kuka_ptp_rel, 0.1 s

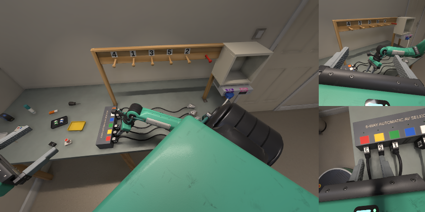R joints 11 30 -25 109 -137 70 -18, 550 -168 136, 38 43 -82, 76 -65 1, 38. L joints 15 18 -6 131 86 -70 139, 471 71 470, 24 -97 -7, -96 -23 -16, 110. Torso joints 774. Camera 108 -57 802, 45 -48 -75, -73 -68 0

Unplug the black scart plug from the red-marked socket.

R: PTP_REL {A1 0.02, A2 -0.93, A3 -0.80, A4 -1.38, A5 -0.93, A6 -1.05, A7 -0.24}
